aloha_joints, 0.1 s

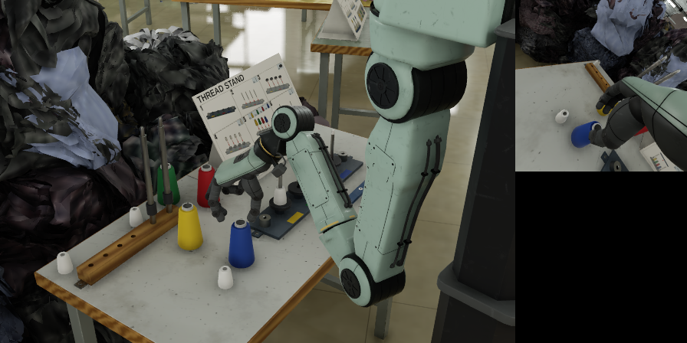R joints 17 1 131 27 -103 -36, 486 -16 913, 0 -1 -100, 85 53 0, 48, tips 19 22 148, 31 90 150, 9 90 150, -13 48 80. Torso joints 638. Camera -336 761 1695, 60 -62 -51, -72 -69 -1
[0.293, 0.014, 2.278, 0.471, -1.799, -0.629, 0.42, 0.019, 0.022, 0.148, 0.031, 0.090, 0.150, 0.009, 0.090, 0.150, -0.013, 0.048, 0.080, 0.638]

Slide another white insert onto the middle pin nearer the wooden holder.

[0.214, -0.043, 2.262, 0.496, -1.754, -0.687, 0.42, 0.019, 0.022, 0.148, 0.031, 0.090, 0.150, 0.009, 0.090, 0.150, -0.013, 0.048, 0.080, 0.638]
